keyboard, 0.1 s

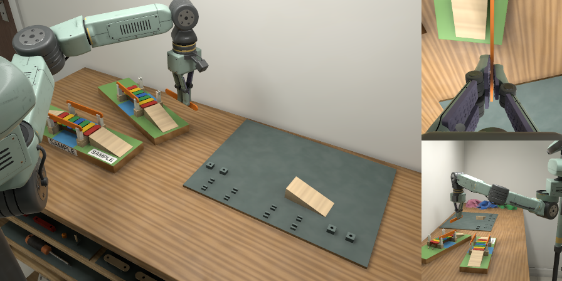R -62 553 959, 0 100 0, 72 0 69, 3. Base. Camera 693, 1 60 80, 100 -2 0

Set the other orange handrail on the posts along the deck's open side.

> a14 r3 w18 e1 x3
